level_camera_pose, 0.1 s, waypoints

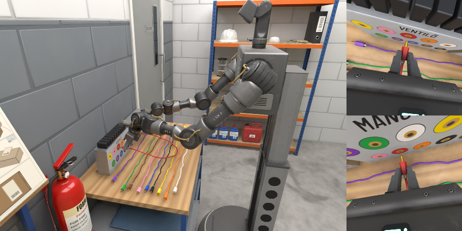R -205 713 1345, -46 88 11, 23 0 97, 15. L -271 651 1057, -45 88 10, 22 0 98, 15. Base. Camera 771, 0 40 92, 100 0 0
R449678586454588511523500597015 L432663514455588510522500598015 B500500500

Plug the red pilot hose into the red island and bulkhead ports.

R444678587455589511523500597000 L427663515455588510522500598000 B500500501
